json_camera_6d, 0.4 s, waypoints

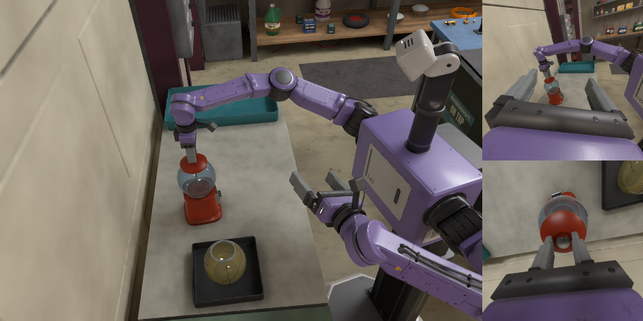R -171 -19 1379, 6 72 69, 4 69 -73, 36. L 167 43 907, -38 -56 73, 88 1 47, 94. Base. Camera 1222, -6 -72 -69
{"right": {"position": [-0.171, -0.019, 1.379], "rotation": [0.997, -0.072, -0.008, 0.043, 0.685, -0.727], "gripper": 0.036}, "left": {"position": [0.167, 0.043, 0.907], "rotation": [0.270, -0.826, -0.495, 0.883, 0.008, 0.469], "gripper": 0.094}, "base": [0.000, 0.000, 0.000]}

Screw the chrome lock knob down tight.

{"right": {"position": [-0.172, -0.019, 1.379], "rotation": [0.790, -0.453, 0.412, 0.610, 0.518, -0.600], "gripper": 0.036}, "left": {"position": [0.167, 0.043, 0.907], "rotation": [0.270, -0.826, -0.495, 0.883, 0.008, 0.469], "gripper": 0.094}, "base": [0.000, 0.000, 0.000]}
